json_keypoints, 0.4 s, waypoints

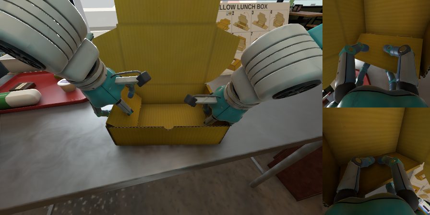R 411 -146 35, 47 1 -88, 64 -69 33, 15, tips 0 -14 123, 13 0 123, 0 14 122, -14 0 122. L 417 108 75, 47 -10 -88, -65 -72 -26, 46, tips 0 30 122, 30 0 122, 0 -30 122, -30 0 122. Base. Head 0 42. Camera 160 0 291, 74 0 -67, 0 -100 0
{"right": {"points": [354.6, -147.5, 141.6, 399.4, -133.8, 29.8, 421.7, -157.9, 41.1], "thumb": [0.0, -13.9, 122.6], "index": [13.3, 0.0, 122.9], "middle": [0.0, 14.2, 122.4], "ring": [-14.3, 0.0, 122.4]}, "left": {"points": [360.4, 120.3, 179.8, 395.2, 84.0, 65.9, 438.2, 131.5, 83.3], "thumb": [0.0, 29.8, 122.2], "index": [30.3, 0.0, 122.2], "middle": [0.0, -29.9, 122.3], "ring": [-29.7, 0.0, 122.3]}, "base": [0.0, 0.0, 0.000], "head": [0.001, 0.734]}

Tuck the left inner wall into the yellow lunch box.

{"right": {"points": [354.9, -147.3, 141.9, 404.4, -138.7, 32.4, 417.2, -152.6, 39.0], "thumb": [0.0, -12.0, 121.7], "index": [8.5, 0.0, 120.7], "middle": [0.0, 11.4, 121.4], "ring": [-10.2, 0.0, 120.6]}, "left": {"points": [356.0, 112.1, 154.3, 406.4, 101.4, 45.4, 418.8, 115.8, 51.6], "thumb": [0.0, 7.4, 113.0], "index": [0.1, 0.0, 108.6], "middle": [0.0, 1.2, 107.9], "ring": [0.9, 0.0, 107.7]}, "base": [-0.1, 0.0, 0.000]}
